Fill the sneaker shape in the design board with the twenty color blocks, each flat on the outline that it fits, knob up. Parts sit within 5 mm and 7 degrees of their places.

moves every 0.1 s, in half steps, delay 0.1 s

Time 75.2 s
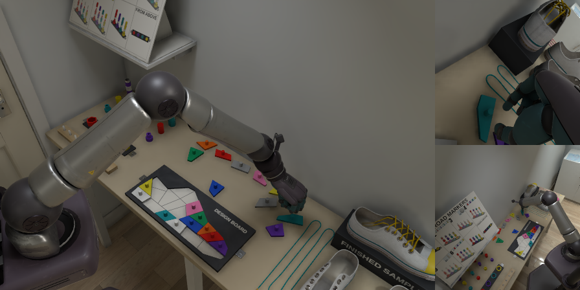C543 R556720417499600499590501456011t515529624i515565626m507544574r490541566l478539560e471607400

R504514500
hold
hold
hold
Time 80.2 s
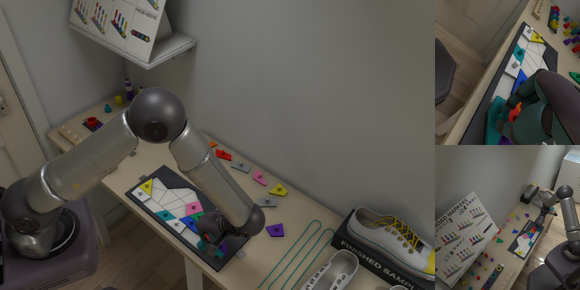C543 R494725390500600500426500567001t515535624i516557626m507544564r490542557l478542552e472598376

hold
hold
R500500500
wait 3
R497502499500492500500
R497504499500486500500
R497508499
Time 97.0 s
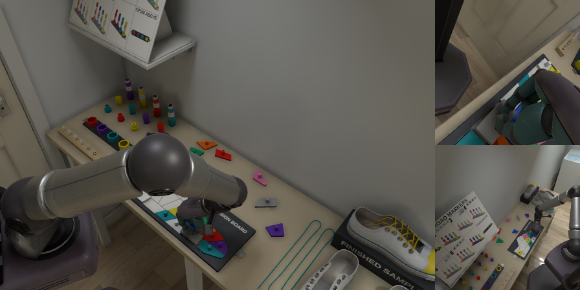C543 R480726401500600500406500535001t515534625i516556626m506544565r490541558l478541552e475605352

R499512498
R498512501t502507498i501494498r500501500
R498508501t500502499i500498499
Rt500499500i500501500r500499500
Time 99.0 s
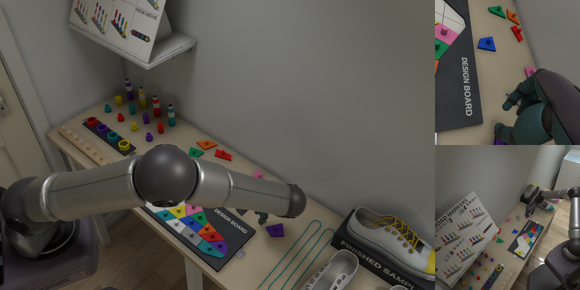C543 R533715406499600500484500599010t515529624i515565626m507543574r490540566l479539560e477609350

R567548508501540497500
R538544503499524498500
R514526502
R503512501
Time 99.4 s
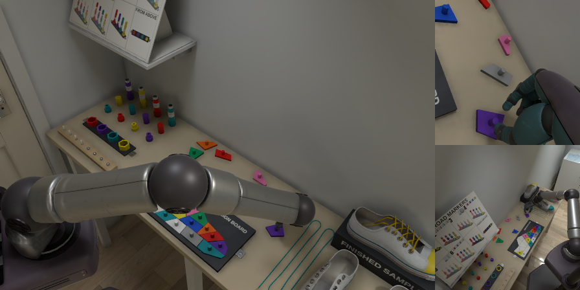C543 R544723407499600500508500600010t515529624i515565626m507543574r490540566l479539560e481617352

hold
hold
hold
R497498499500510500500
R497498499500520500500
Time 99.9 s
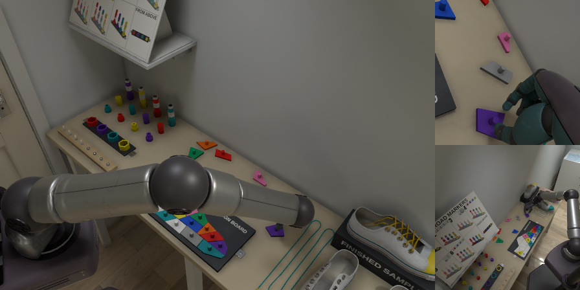C543 R545724407499600500509500600010t515529624i515565626m507543574r490540566l479539560e482618353

R496502497500526500500
R497506499499526498500
R497512499499518498500
R498518501
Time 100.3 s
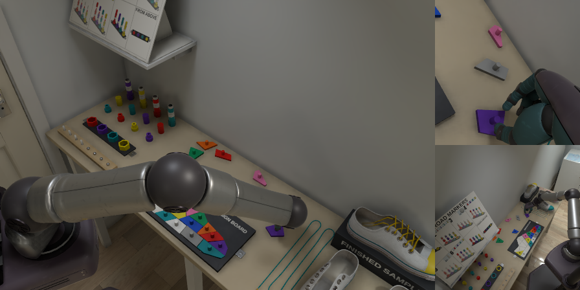C543 R545725407500600500524500597010t515529624i515565626m507543574r490540566l479539560e481616352

R497522499e509516504
R500524500t500504500i500494500e509518504
R500518500e506514504
R497514499t500504500i501493499e505512502
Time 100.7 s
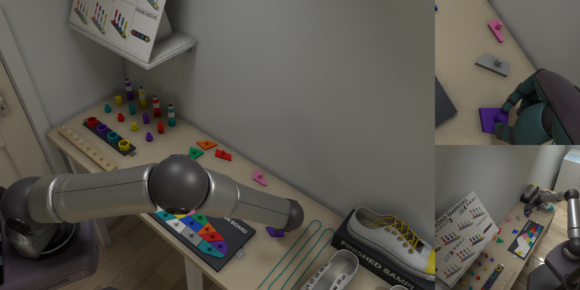C543 R545729407500600500526500597007t515531624i515562626m507543574r490540566l479539560e482617352

R497508499t500504500i501493500e503508501
Rt500504500i501494500e503506501
Rt500501499i500498499
R497496499t501505498i501494497m500500498r500501498l500500498
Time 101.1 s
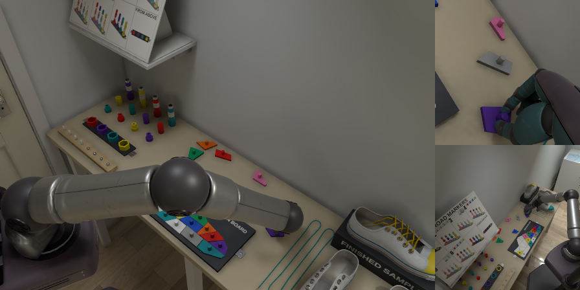C543 R545730407500600500526500597002t515533625i516557627m507543574r490540566l479539560e482619352

R496478500t501507498i501494497m500500497r500500497
R492456502t501508498i501493498m500500497r500500497l501500497
R474440511502496499500m500500497r500500497
R448438522500492500500m500500497r500500497l501500498
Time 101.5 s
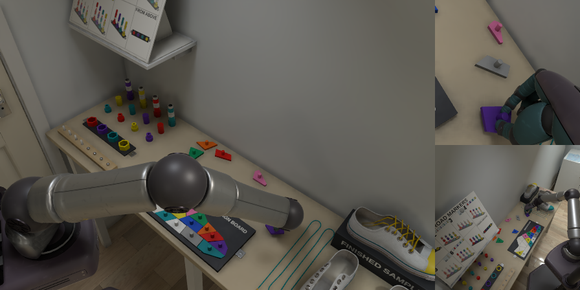C543 R544727407500600500526500597001t515534624i516557625m507543572r490540563l479539557e481616352

R414458537500488500500m500500497r500500497l500500498
R387478551500484500500
R368494558501482502500m500500497r500501498l500500498
R360498560501480502500
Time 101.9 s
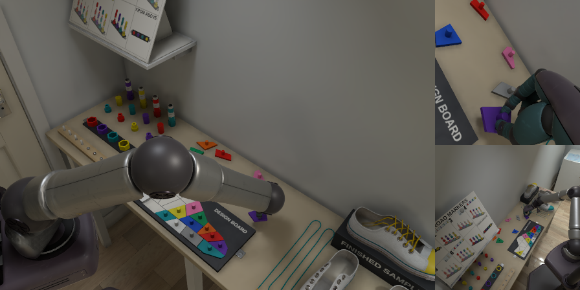C543 R528719414500600500518500598001t515534624i516557626m507543568r490540560l479539555e476606352

R356498560500480500500
R357498562500480500500m500501498r500501498l500501499
R357498562500480500500e487476522
R360502560501480502500
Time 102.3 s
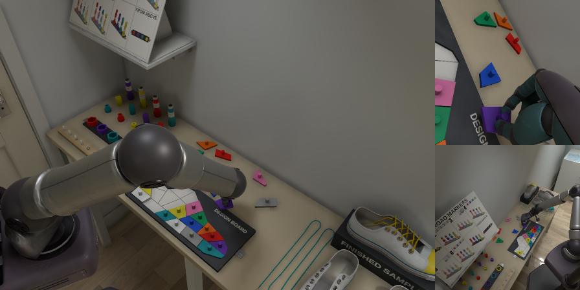C543 R503719426500600500506500600001t515534624i516557626m507544565r490541558l479540553e472600352

R373510554501480502500
R391522547500484500500
R424530532500488500500
R454532519
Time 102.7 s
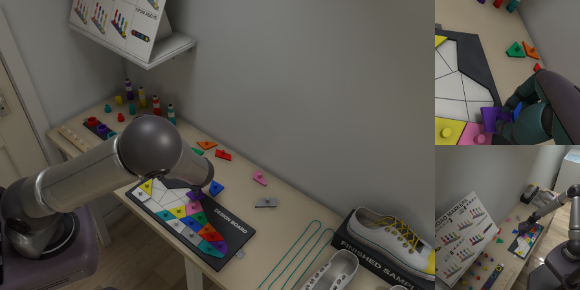C543 R481722436500600500495500600002t515534624i516557626m507545565r490542558l479540553e472599357

R480522506
hold
R497502499
hold
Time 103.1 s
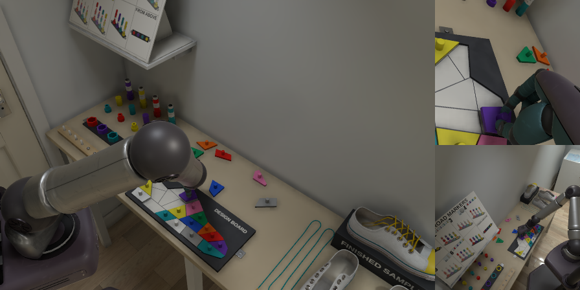C543 R477725437500600500493500600002t515534624i516557626m507545565r490542558l479540553e475603358

hold
R499500498500502500500
R499504498
R499508498500504500500
R502512499500502500500
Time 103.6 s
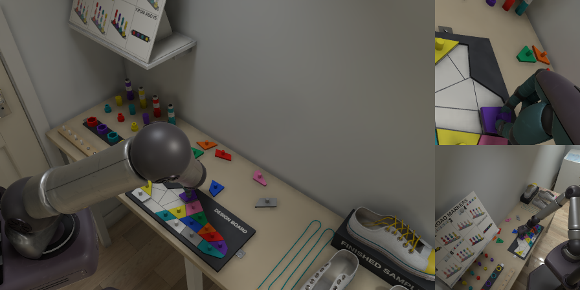C543 R477726437500600500494500600002t515534624i516557626m507545565r490542558l479540553e475603358

R504512498
R506512499t500505499i501494498r500501500l500501499
R504508500t500502500i500498500r500501500l500501500
R502504499t500499500i500501500r500499500l500500501
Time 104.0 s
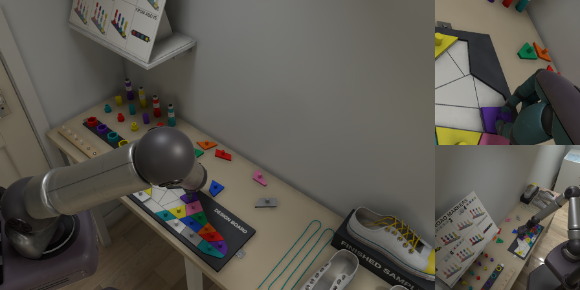C543 R478728437500600500494500600002t515534624i516557626m507545565r490542558l478541553e477606358

Rt500497500i499503500r500499500l500499501
R499496498t500495499i499505499l500499500
R500476500t500494500i499508500m500499503r500500503l500500502
R505452502t500498500i499506500m500498504r500500504l500500502
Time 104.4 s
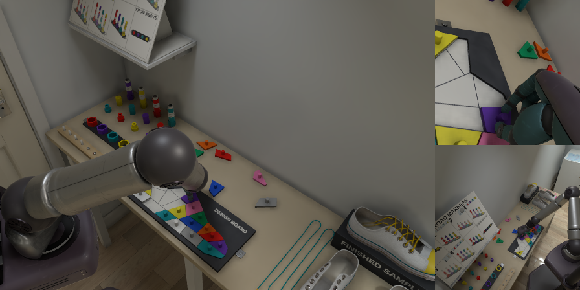C543 R478729437500600500494500600008t515530624i515560625m507545565r491541558l478540553e477606358

R524430508500504500500i500503500m500500503r500499503l501498503
R549422517500512500500m500500502r500500502l501498503
R587442534500522500500m500500502r500500502l501499503
R619470547500530500500
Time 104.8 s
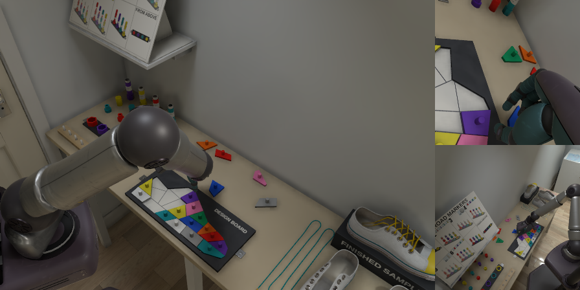C543 R484717439500600500499500600011t515529624i515565625m507544569r491541562l479539557e471597360

R638492555500534500500m499500502r499500502l500500502e511512578
R646498558500536500500m499500502r499500502e515524587
R646498558501536497500m500500502l500500501e514530589
R645502556501536497500m500500502r500500502
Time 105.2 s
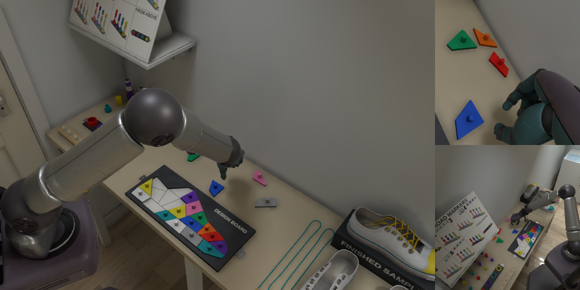C543 R509715449499600500520500598010t515529624i515565626m506543571r490541564l479539559e471597373

R634518551501534497500m500500502
R615536545499530498500m500500502
R578548530499522498500m500501502
R545546517
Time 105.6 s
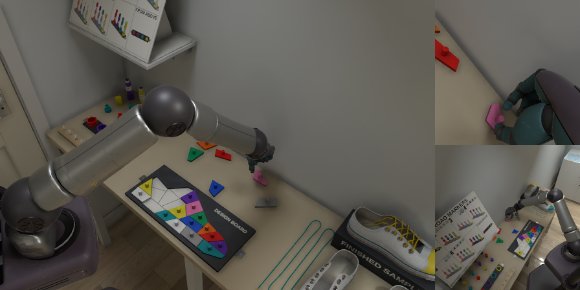C543 R533719459499600500539501592010t515529624i515565626m506543574r490541566l479539559e474606388

R518532504502506499500
hold
hold
hold
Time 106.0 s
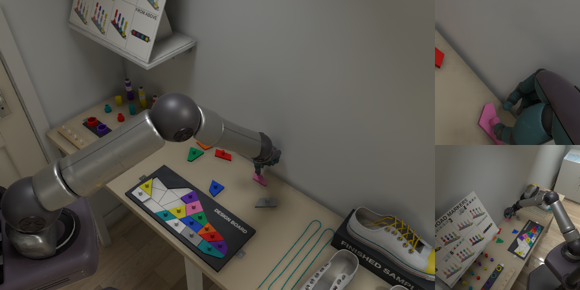C543 R537724460500600500542500591011t515529624i515565626m506544575r490541566l479539559e477613392

hold
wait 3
R500498496
hold
hold
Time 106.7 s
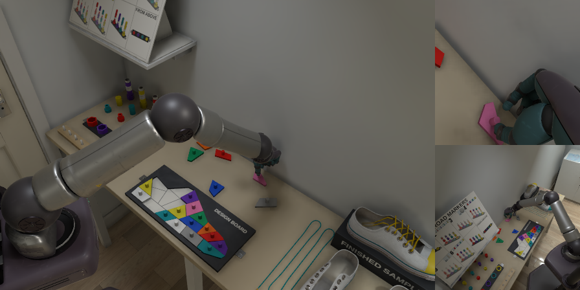C543 R537724460500600500542500591011t515529624i515565626m506544575r490541566l479539559e477613392

hold
R499508498
R499518498
R499526498
R499526498t500504500i500495500
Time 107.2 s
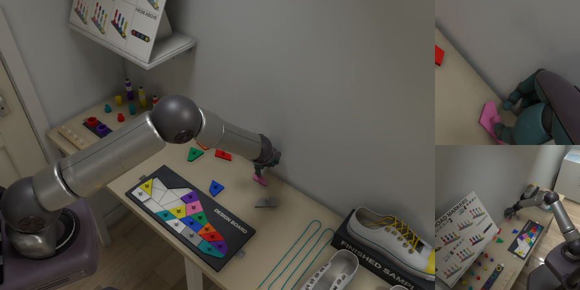C543 R537726460500600500542500591011t515529624i515565626m506544575r490541566l479539559e478614392

R497522499
R497516499t500504500i500495500
R499508498t500504500i501494500
Rt500504500i501495500
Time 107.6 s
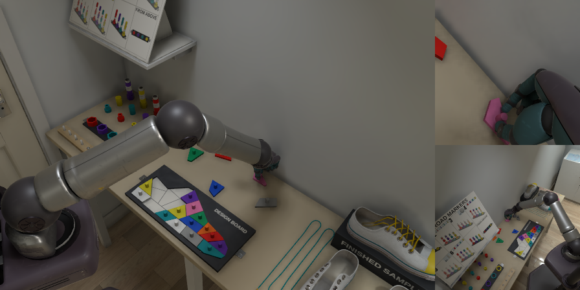C543 R537730460500600500542500591005t515532624i515561626m506544575r490541566l479539559e479617391

Rt500504500i501494500
R499496498t500502499i500496498m500500499
R496478497t501506498i501492497m500500497r500500497l500501498
R492458497l501500497
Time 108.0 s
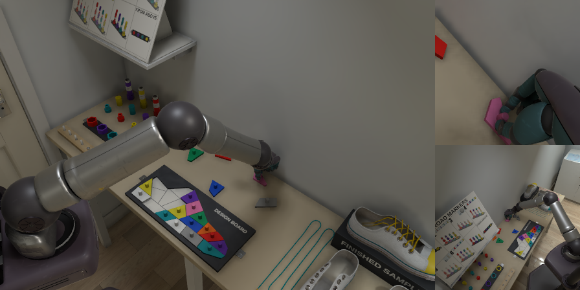C543 R537730460500600500542500591002t515534625i516557626m506544574r490541566l479539559e480618391

R473440496499496498500t501509498i501492498m500500497r500500497l501501497
R447438493500494500500m500500497r500500497l501501498
R411456489500488500500m500500497l500500498
R382478484500486500500m500500497r500500497l500500498
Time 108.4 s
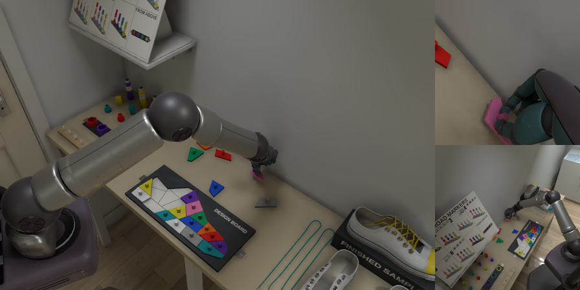C543 R533722459500600500541500591001t515534624i516557626m506544571r490541562l479540556e476609390

R359494483500482500500
R350498483500482500500m500500497r500501497l500501498
R347498482500482500500
R347498482501482502500
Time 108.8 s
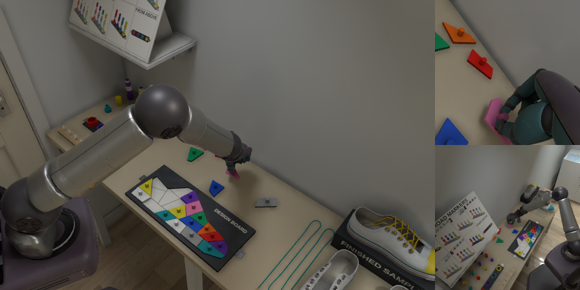C543 R509719457501600500532500595001t515535625i516557626m506544568r490541559l479540554e473601381

R347498482499482503500m500500498r500501499l500501499
R348500484499482503500
R348500484500482500500
R350502483500482500500e506506481
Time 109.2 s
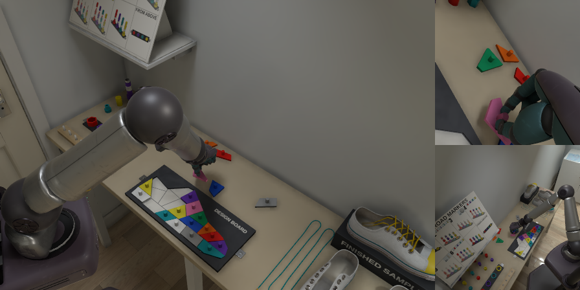C543 R482719454500600500521500598001t515535625i516557626m507544565r490542558l478541552e471597374

R364510484500482500500
R387522486501486502500
R421530491501490502500
R453532492
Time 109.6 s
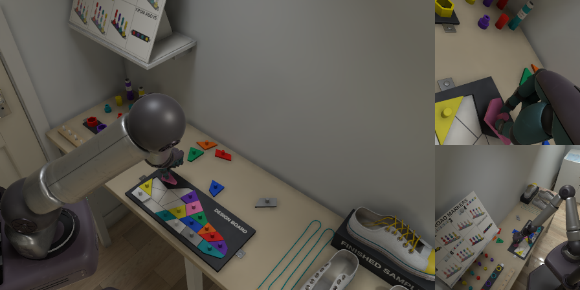C543 R457721452501600500510500599001t515535625i516557626m507544565r490542558l478541552e473600372

R478522496
hold
hold
hold
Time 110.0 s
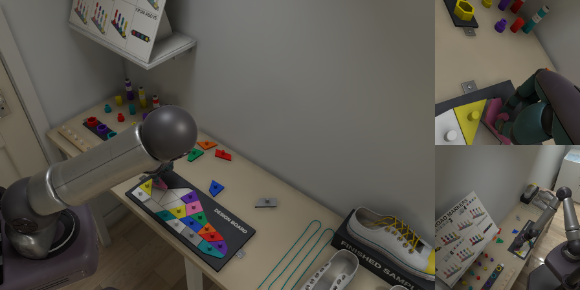C543 R451725451500600500508500600001t515535625i516557626m507544565r490542558l478541552e477606372

R499500498500494500500
R499504498500492500500
R499508498500492500500
R498512501
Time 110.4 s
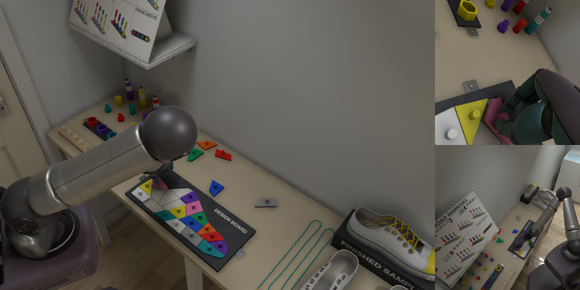C543 R451726451500600500505500600001t515535625i516557626m507544565r490542558l478541552e477606373

R497512504
R497510508t500506498i501494498
R496508506t500502499i500498499
Rt500499500i500501500
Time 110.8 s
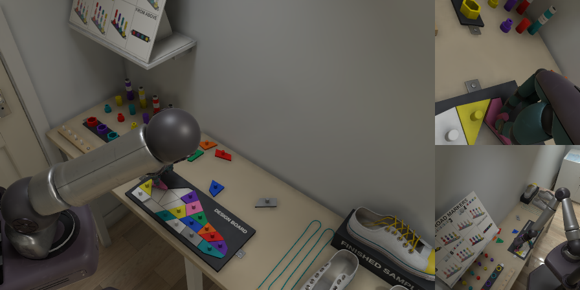C543 R451728452500600500504500600001t515534624i516557626m507544565r490542558l478541552e478609374

Rt500497500i499503500
R499496498t500495500i499505500
R499476498t500493500i499508499m500499503r500498503l500500502
R502452504t500497500i499506500m500498504r500497504l501497503
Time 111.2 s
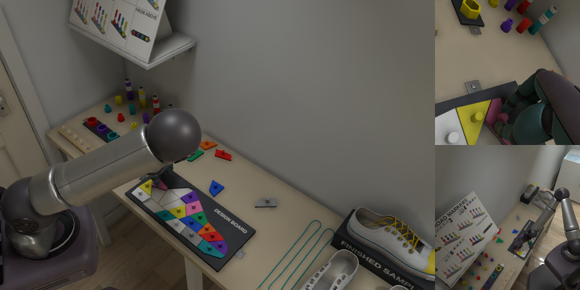C543 R450728452500600500504500600007t515530624i515561626m507544565r490542558l478541552e479609374

R516430519500504500500i500503500m500499507r500499506l501498504
R534424541500510500500l500499502
R561442575500518500500t500501500m500501504r500501503l500500502
R581470600500524500500m500500502r500500502l500500502
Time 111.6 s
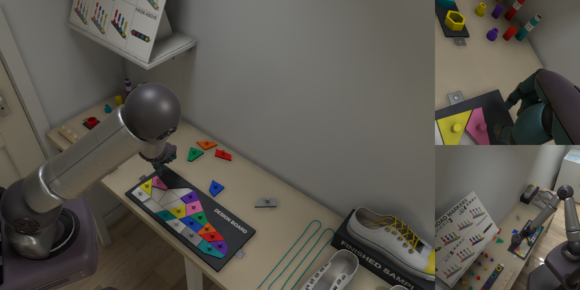C543 R455717457500600500508500600011t515528624i515566626m507543572r490540564l478539556e470597376

R596490617500528500500i500499500m500500502r500500502l501499502
R600498622500528500500l500500502
R601498623500530500500m499501501
R599502623501530497500l500500501
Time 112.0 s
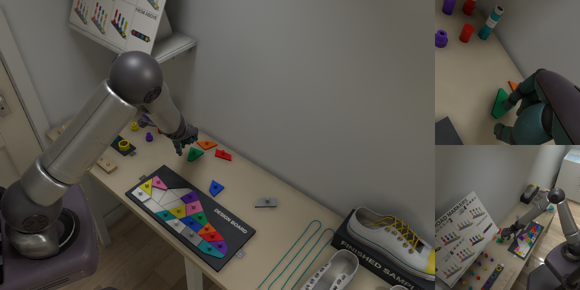C543 R470715475499600500522501597010t515529624i515565626m507543574r490540566l479539558e461592395

R591516613501526497500
R579534597501522497500e448564623
R555546564501516497500
R532546535501510497500
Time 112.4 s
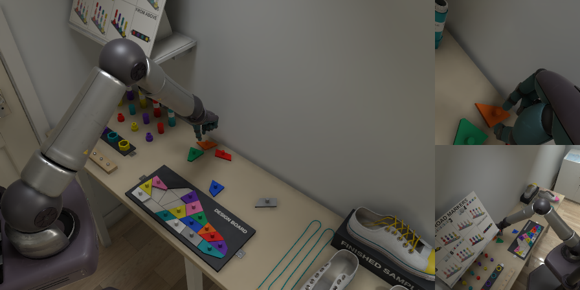C543 R488719498499600500539501592011t515529624i515565626m506544574r490541566l478539559e449599420

R514532511
hold
hold
hold
